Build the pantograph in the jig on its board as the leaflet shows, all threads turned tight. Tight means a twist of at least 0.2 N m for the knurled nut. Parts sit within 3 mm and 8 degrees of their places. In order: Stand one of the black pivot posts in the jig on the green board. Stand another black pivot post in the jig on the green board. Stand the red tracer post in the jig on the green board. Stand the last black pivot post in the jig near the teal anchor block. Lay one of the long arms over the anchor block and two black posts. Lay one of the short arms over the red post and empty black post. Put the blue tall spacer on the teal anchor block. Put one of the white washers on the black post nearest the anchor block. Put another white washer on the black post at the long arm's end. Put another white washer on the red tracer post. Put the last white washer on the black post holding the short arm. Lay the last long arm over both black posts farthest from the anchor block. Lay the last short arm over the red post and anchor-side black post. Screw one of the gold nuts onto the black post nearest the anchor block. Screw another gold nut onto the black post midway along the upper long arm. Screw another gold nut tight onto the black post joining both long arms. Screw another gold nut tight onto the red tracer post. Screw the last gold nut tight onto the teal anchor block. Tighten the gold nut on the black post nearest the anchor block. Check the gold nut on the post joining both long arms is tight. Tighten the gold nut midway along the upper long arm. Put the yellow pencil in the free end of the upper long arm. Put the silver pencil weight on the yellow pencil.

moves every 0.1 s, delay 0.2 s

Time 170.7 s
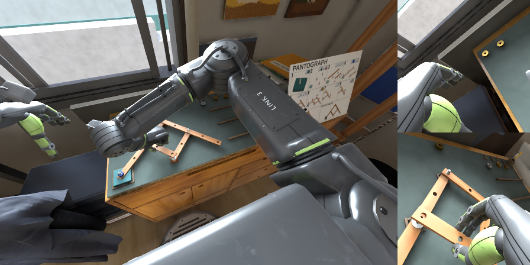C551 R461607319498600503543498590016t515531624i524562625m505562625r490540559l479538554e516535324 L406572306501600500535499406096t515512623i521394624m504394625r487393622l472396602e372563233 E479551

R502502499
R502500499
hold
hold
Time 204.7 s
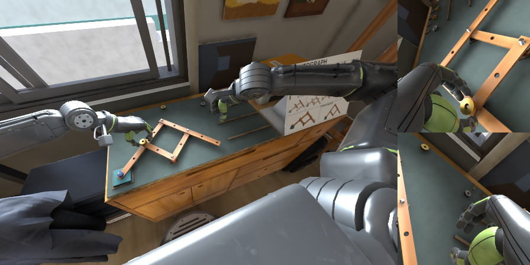C551 R521590344500600500465500594030t515524624i524569626m506569625r490541566l479539559e606538309 L445610327500600499430499429032t515477624i524430625m507430626r490460566l479461558e379545255 E479551

L499500499500467500500e499525502
Re499499500 L498499500500460500500e504534508
L498500500500452500500e513531519
L499499500500446501500
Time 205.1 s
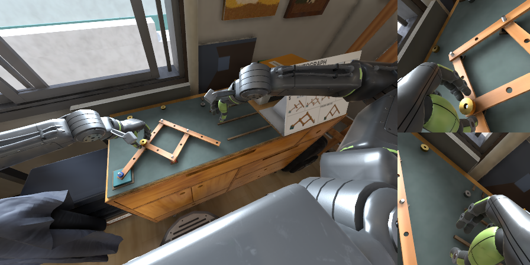C551 R521591344500600500465500594030t515524624i524569626m506569625r490541566l479539559e606538309 L445610327500600498472499404032t515477624i524430625m507430626r490460566l479461559e379548255 E479551

L500498500500444501500e530504539
L500499499501458501500e525496531
L500499499501480501500
hold
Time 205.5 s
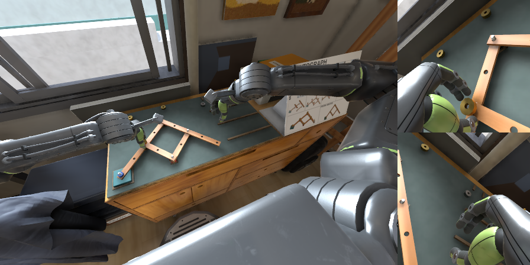C551 R521591344500600500465500594030t515524624i524569626m506569625r490541566l479539559e606537309 L445610327501600499547499412032t515477624i524430625m507430626r490460566l479461559e387557266 E479551

hold
hold
hold
L501499499499501500500t500495500i500505500m500506500
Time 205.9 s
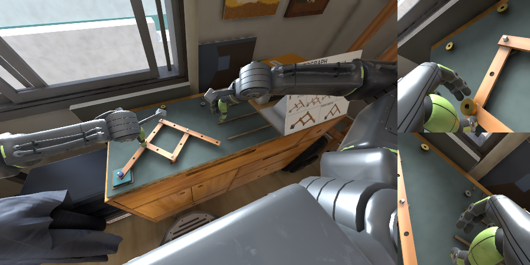C551 R521590344500600500465500594030t515524624i524569626m506569625r490541566l479539559e606537309 L445609327500600500555500417032t515477624i524430625m507430626r490460566l479461559e390555270 E479551

hold
L500499499500502500500t500495500i500505500m500506500
Lt500495500i500505500m500506500
L499499499500502500500t500500499i500505500m500506500
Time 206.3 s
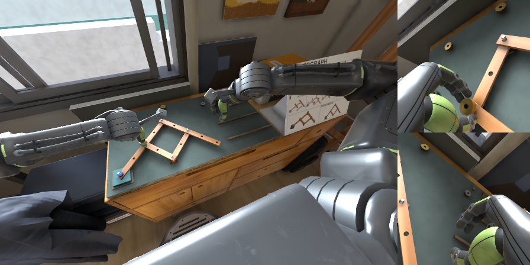C551 R521590344500600500465500594030t515524624i524569626m506569625r490541566l479539559e606537309 L445609327500600499554499416024t515473625i524434625m507435626r490460566l479461559e390555270 E479551

Li500505500m500501499
L500499499500501500500t500498500i500501500m499503499
L500499499500505500500t500489498i500502499m499504498r500500499l500500499
L500499499500523500500t501483496i499504498m499508497r500500497l500500497
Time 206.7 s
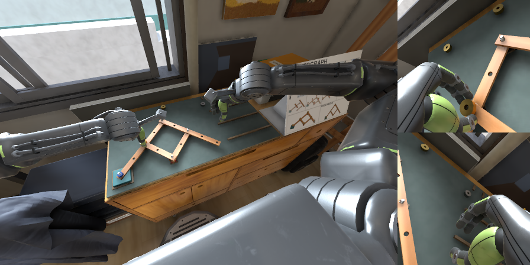C551 R521590344500600500465500594030t515524624i524569626m506569625r490541566l479539559e606537309 L445609327500600499552499415022t515475624i524439626m507438626r490460566l479461559e390555269 E479551

L499499499500541500500t501485496i499505498l501500497
L499499498500549499500r500500497e475495467
L500499498501550499500t500485496i499506498m500509497r500500497l501499498
L500499499501544499500t499483495i499507498m500510496l501499498e487488481
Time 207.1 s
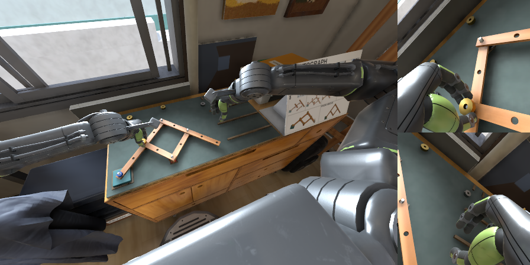C551 R521590344500600500465500594030t515524624i524569626m506569625r490541566l479539559e605537309 L445610327499600498512498401018t516471624i524438625m506438626r490460563l479461557e384555263 E479551

Re500498500 L500499499500538499500t499482495i499508498r500500497l500500498e494476490
L500498499500535499500r500500497l500500498e499479497
Re499503501 L500498500501534499500l500500498
L499498500501534499500
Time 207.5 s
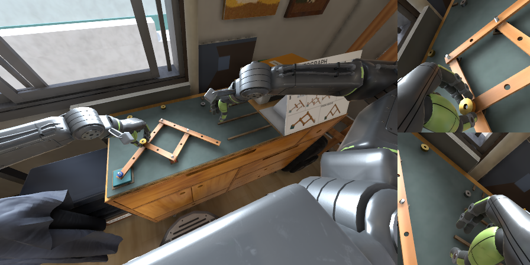C551 R521590344500600500465500594030t515524624i524569626m506569625r490541566l479539559e606537309 L446610327499600498451498413018t516471624i524439625m506438626r490460560l479460554e379549255 E479551

L500499499500535499500t498488496i499505498m500507497r500499498l500499498
L500499499500539500500t498486496m500508497
L500499498500543500500
L500499498500547500500t498486496r499499499l500499499e519513526
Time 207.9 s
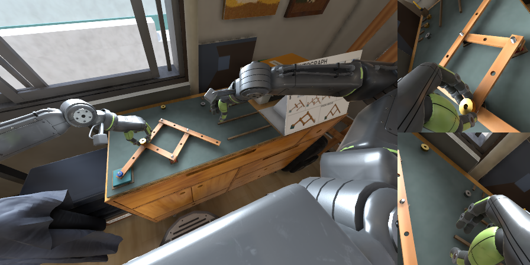C551 R521590344500600500465500594030t515524624i524569626m506569625r490541566l479539559e606538309 L446609327500600498414499448018t516472624i524439625m506438626r490460558l479459552e380550256 E479551

L501499498501550500500t498485496
L501499498501550499500t498487497r499499499
L500499498500551500500t499485496r500498499e535502535
L500499498500551500500t499483495i499507498m500509496
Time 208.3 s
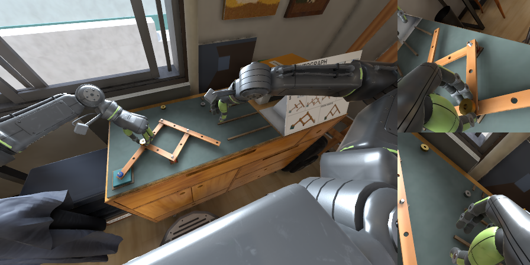C551 R521590344500600500465500594030t515524624i524569626m506569625r490541566l479539559e606538309 L446610327500600499401500517018t515472624i524439625m506438626r490459557l478458551e387556266 E479551

L500499498500550500500t499482495m500510496e539495532
L500499498500534501500
L499499499500514501500
hold
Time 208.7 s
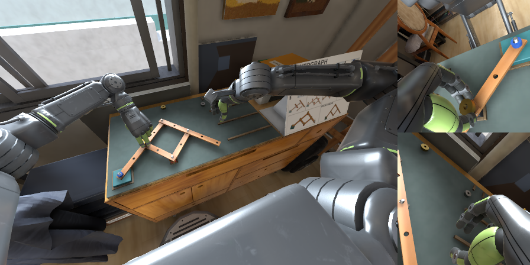C551 R521590343500600500465500594030t515524624i524569626m506569625r490541566l479539559e606537309 L446609326501600499437502578018t515472624i524439625m507438626r490457556l478458551e402556280 E479551

Lt499484495i498506498m499509496
Lt499487497i499504499m499507497
L500499499
hold
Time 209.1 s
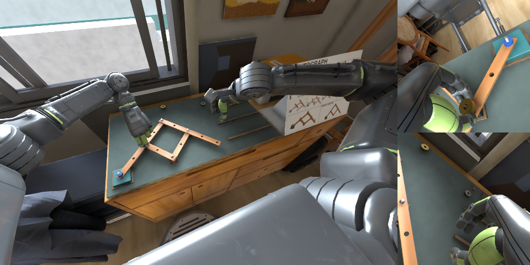C551 R521590343500600500465500594030t515524624i524569626m506569625r490541566l479539559e606537309 L445609326501600499442502582018t515472624i524439625m507438626r490457556l478458551e405556282 E479551

Lm500508497
hold
Lt499492498i499503499m500505498
L500499498500498500500t500499500i500501500m500501500
L500499498500497500500t500502500i500498500m500498500
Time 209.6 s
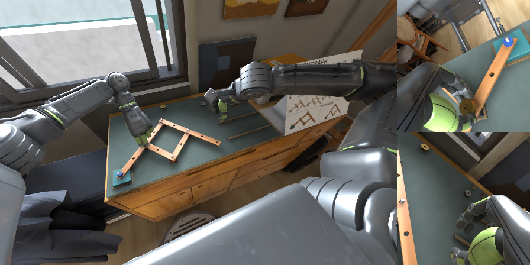C551 R521590343500600500465500594030t515524624i524569626m506569625r490541566l479539559e606538309 L446609326500600499442501582019t515472625i524439625m507438626r490457556l478458551e405556282 E479551

L499499499501496500500t500503500i500496500m500496500
L499499499501489500500t500506500i500491500m500491500r500501501l500501501
L500499499500470500500t500505499m499493499r500501502
L500499499500454500500t500502499r500502506l501502505e467501474
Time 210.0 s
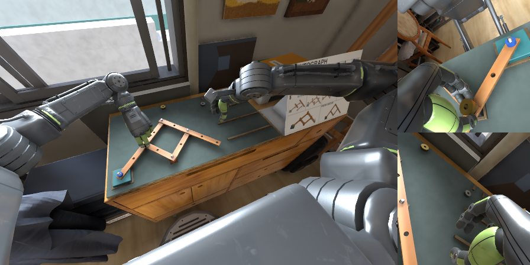C551 R521590343500600500465500594030t515524624i524569626m506569625r490541566l479539559e606537309 L446609326500600499437501578024t515475625i524436625m507435626r490457556l478458551e404556281 E479551

L498499499500447500500m500500499r500501504l501501504
L498498499500447500500t500499500r500502504l501502504e465496465
L499499500500447500500r500502503l501502503
L500498500501449500500r500501503
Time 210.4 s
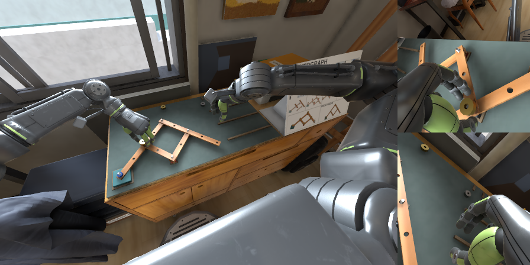C551 R521590343500600500465500594030t515524624i524569626m506569625r490541566l479539559e606537309 L446610327500600499402500522034t515478624i524429625m506429625r490459561l479460555e392556271 E479551

Re498500501 L500498499501456500500t500499500l500500502e482481475
L500498499501461500500r500500502
L500499500500463500500r500500502e495475490
L500499499500465499500l500499501
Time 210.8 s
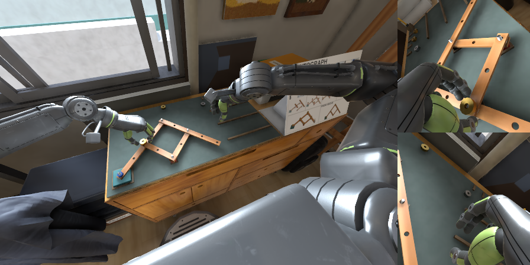C551 R521590344500600500465500594030t515524624i524569626m506569625r490541566l479539559e606538309 L445609327499600499412499453033t515477624i524429625m507430625r490461564l479462558e381551258 E479551

L500499499500467500500r500499501e498492496
L500499499500466500500
L499499499500464500500
L499499500501462500500
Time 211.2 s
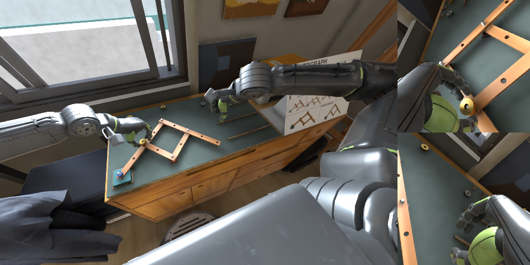C551 R521590344500600500465500594030t515524624i524569626m506569625r490541566l479539559e606538309 L445610327499600498447498415032t515477624i524429625m507430625r490460566l479461559e379544255 E479551

L500499500501458500500
L500499500500452500500
L500499500500449501500e525502534
L499499499500446501500
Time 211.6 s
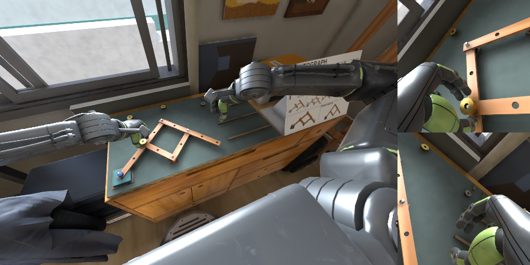C551 R521590344500600500465500594030t515524624i524569626m506569625r490541566l479539559e606538309 L445610327500600499504499400032t515477624i524429625m507430625r490460566l479461559e382545259 E479551

L499498499500458501500
L500499498500480501500
hold
hold
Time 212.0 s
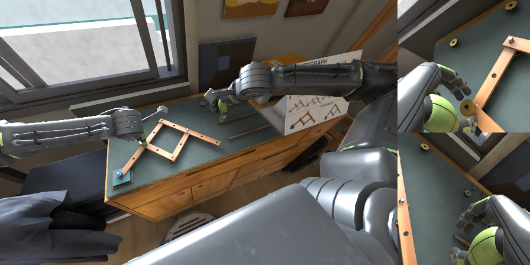C551 R521590344500600500465500594030t515524624i524569626m506569625r490541566l479539559e605538309 L445609327500600499565500424032t515477624i524429625m507430625r490460566l479461559e392547272 E479551

hold
L500500499499501499500t500496500i500505500m500505500
hold
L499500499500501500500t500496500i499505500m500505500
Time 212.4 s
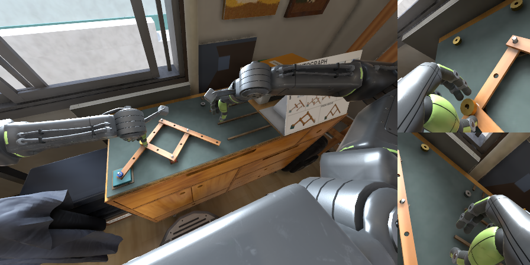C551 R521590344500600500465500594030t515524624i524569626m506569625r490541566l479539559e606538309 L445609327500600499566500425032t515477624i524429625m507430625r490460566l479461559e394547273 E479551

L499499499500502500500t500496500i499506500m500505500
L499499499500502500500t500501500i500505500m500505500
L499499499500502500500i500506500m500505500
Lt500496499i500502499m500501499
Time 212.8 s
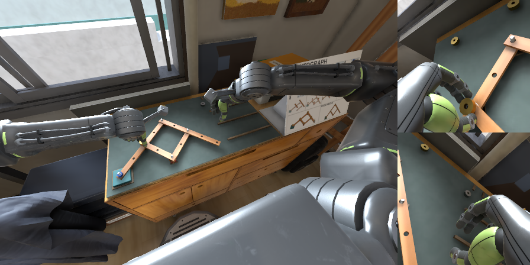C551 R521590344500600500465500594030t515524624i524569626m506569625r490541566l479539559e606538309 L445610327500600498564499423022t515473624i523436626m507436625r490460566l479461559e393547273 E479551

L500499499501505500500t501487497i499503498m500502498r500500498l500500499e497496497
L500499499501523499500t501481495i499505498m499505497r500500497l501500497
L499499499500542499500t501482495i499507498m499507497
L499499499500552499500i499508498r500500497e472497465
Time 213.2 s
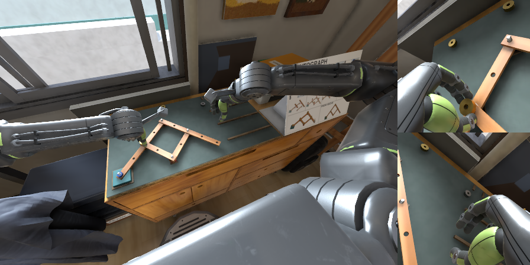C551 R521590344500600500465500594030t515524624i524569626m506569625r490541566l479539559e606538309 L445610327500600499557499418019t516472624i524438625m507437625r490460565l479461559e392547272 E479551

L499499499501552500500m500508497r500500497l500500498
L500499499501546500500l500500498e484492476
L500499499500539499500r500500497l500499498
L500499499500536499500
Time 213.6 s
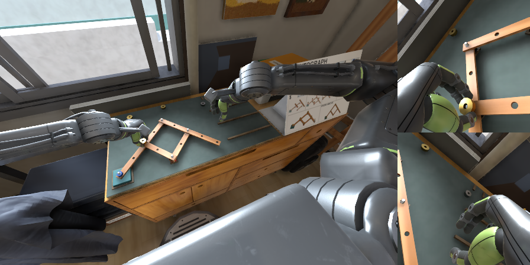C551 R521590344500600500465500594030t515524624i524569626m506569625r490541566l479539559e606538309 L445610327500600498487498401018t516471624i524438625m506437625r490460561l479461556e382545259 E479551

L499499499501535499500t499485495r500499497l500499498
L499498499501533499500
L499499500501533500500e502506504
L500499500501536500500t499485496r499499498l500499498
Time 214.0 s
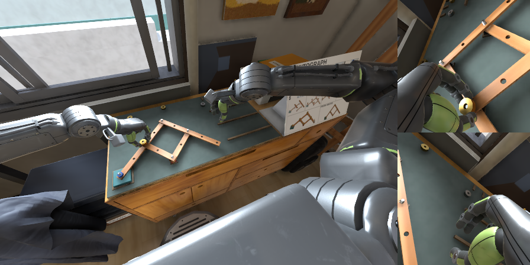C551 R521591344500600500465500594030t515524624i524569626m506569625r490541566l479539559e606538309 L445610327500600498438499421018t516471624i524438625m506437625r490460558l479460553e379544255 E479551

L500499498500538500500
L500499498500540499500
L500499499500546500500r500498499e519515527
L500499498501552500500
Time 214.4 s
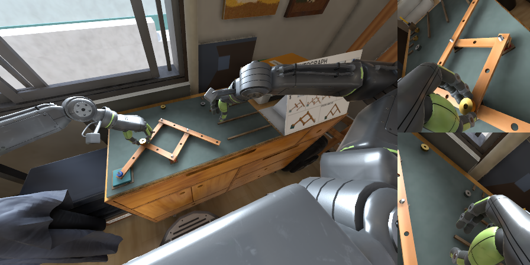C551 R521590344500600500465500594030t515524624i524569626m506569625r490541566l479539559e606538309 L445609327500600499407500464018t516471624i524438625m506437625r490459556l478459551e381549258 E479551

L501499498501553500500e532507536
L500499498500554500500
L500499498500554500500e541499536
L500499498500549500500
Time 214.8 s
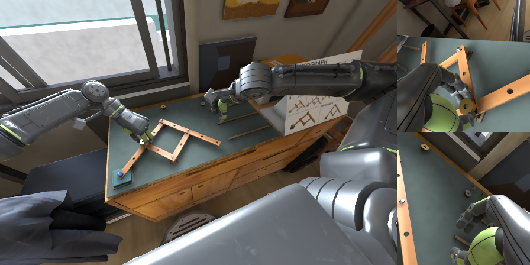C551 R521590344500600500465500594030t515524624i524569626m506569625r490541566l479539559e606538309 L446610326501600499407501538018t516471624i524439625m506437625r490457556l478459551e391555270 E479551

L500499499500529501500
L500499499500510501500
L499499498
hold
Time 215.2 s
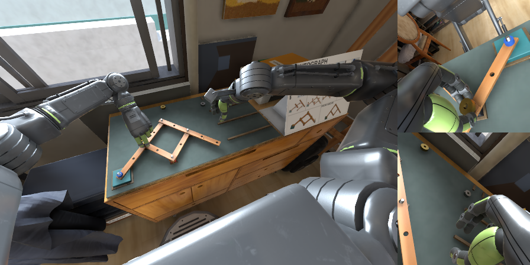C551 R521590343500600500465500594030t515524624i524569626m506569625r490541566l479539559e606538309 L445609326501600498442502581018t516471624i524439625m506437625r490457556l478459551e405554281 E479551

L500499499501500501500
L500499499
Lt499490497i499504498m500504498
L499499499500498500500t500498500i500501500m500501500
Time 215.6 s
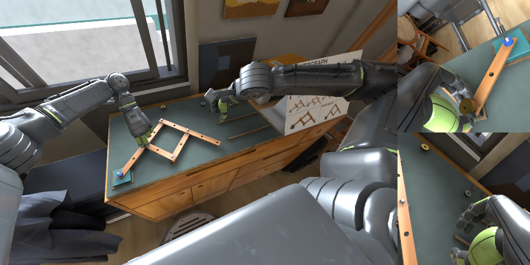C551 R521590343500600500465500594030t515524624i524569626m506569625r490541566l479539559e606538309 L446610326501600499442501582018t516471624i524439625m506437625r490457556l478459551e405554282 E479551

L500499499500497500500t500502500i500498500m500498500
L500499498500496500500t500504500i500496500m500496500
L499499498500489500500t500506500i500492500m500494500r500501501l500501501
L499499499500471500500t499505500m500494500r500501502l501502503e479500485
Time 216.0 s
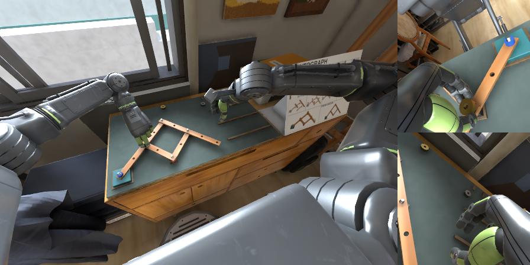C551 R521590343500600500465500594030t515524624i524569626m506569625r490541566l479539559e606538309 L446609326500600499440501580022t516473624i524437625m506436625r490457556l478459551e405554282 E479551

L499499500500456500500t499502500r500502506l500502505
L499499499500450500500r500501504e463498467
L499499499500449500500t500499500r500503504l500500502
L499498499500448500500r500502503l501500502e469493465
